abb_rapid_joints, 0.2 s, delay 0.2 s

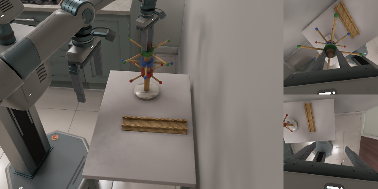R joints 133 32 -94 96 -51 105 -113, 498 -155 483, 0 0 -100, 0 -100 0, 128. L joints 117 57 -96 105 -71 103 -147, 545 356 318, 0 0 -100, -27 -96 0, 45. Torso joints 601. Base. Camera 861 -749 1082, -22 69 -69, 95 30 0
T_ROB_R: MoveAbsJ [133.2,32.4,-93.5,95.6,-51.1,105.2,-112.5], vmax, fine, tool0;
T_ROB_R: g_MoveTo 128.0;
T_ROB_L: MoveAbsJ [117.5,57.0,-95.8,104.6,-71.2,102.8,-146.9], vmax, fine, tool0;
T_ROB_L: g_MoveTo 44.7;
Set_torso [601.3];
Set_base [0.0,0.0,0.0];

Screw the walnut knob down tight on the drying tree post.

T_ROB_R: MoveAbsJ [133.2,32.4,-93.6,95.7,-51.1,105.1,-112.5], vmax, fine, tool0;
T_ROB_L: MoveAbsJ [120.8,56.8,-100.5,104.3,-69.9,100.7,-92.8], vmax, fine, tool0;
Set_base [0.2,-0.1,0.0];
